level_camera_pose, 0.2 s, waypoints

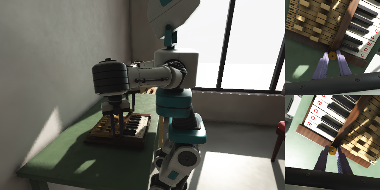R -83 446 941, 0 100 0, -98 0 -21, 25. L -131 446 673, 0 100 1, 94 0 35, 27. Base. Camera 525, 0 34 94, 100 1 0
R479611485500600500402500479025 L467612418500600501594500535027 B500500500

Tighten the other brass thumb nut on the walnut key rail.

R479611486501600500402501480037 L467612418500600501594500534037
